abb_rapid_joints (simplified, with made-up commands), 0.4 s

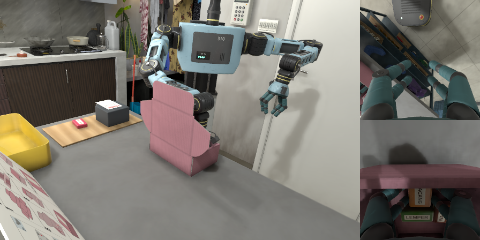R joints 60 15 -66 60 57 -87 88, 562 -106 841, 0 -1 -100, 66 -75 0, 44, tips 18 -29 131, 19 31 131, -19 30 131, -19 -30 131. L joints 77 89 -86 138 87 -72 -42, 344 254 961, 8 -21 -97, 1 98 -21, 33, tips 18 25 131, 19 -25 131, -19 -25 131, -19 24 131. Torso joints 729. Base. Camera 1325 -253 1334, -91 10 -40, 7 99 8
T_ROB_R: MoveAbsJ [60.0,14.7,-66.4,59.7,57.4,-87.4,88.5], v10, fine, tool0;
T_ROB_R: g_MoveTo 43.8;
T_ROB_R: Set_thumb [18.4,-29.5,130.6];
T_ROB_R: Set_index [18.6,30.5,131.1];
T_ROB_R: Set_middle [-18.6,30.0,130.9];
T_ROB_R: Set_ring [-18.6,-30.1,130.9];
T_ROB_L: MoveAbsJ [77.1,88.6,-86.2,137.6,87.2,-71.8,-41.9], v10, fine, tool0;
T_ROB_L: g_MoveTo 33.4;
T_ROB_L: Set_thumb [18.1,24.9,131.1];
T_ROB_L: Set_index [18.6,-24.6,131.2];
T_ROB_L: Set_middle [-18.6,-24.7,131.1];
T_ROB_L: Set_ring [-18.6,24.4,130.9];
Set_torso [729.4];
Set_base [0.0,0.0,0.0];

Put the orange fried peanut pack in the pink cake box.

T_ROB_R: MoveAbsJ [59.7,14.9,-66.4,59.9,57.3,-87.2,88.4], v10, fine, tool0;
T_ROB_R: g_MoveTo 48.7;
T_ROB_R: Set_thumb [18.4,-32.7,130.6];
T_ROB_R: Set_index [18.6,34.0,131.1];
T_ROB_R: Set_middle [-18.6,33.4,131.0];
T_ROB_R: Set_ring [-18.6,-33.3,131.0];
T_ROB_L: MoveAbsJ [77.1,88.5,-86.2,137.5,87.2,-71.9,-41.9], v10, fine, tool0;
T_ROB_L: g_MoveTo 33.8;
T_ROB_L: Set_thumb [18.1,25.1,131.2];
T_ROB_L: Set_index [18.6,-25.0,131.3];
T_ROB_L: Set_middle [-18.6,-25.0,131.6];
T_ROB_L: Set_ring [-18.6,24.7,131.0];
Set_base [0.1,0.0,0.0];
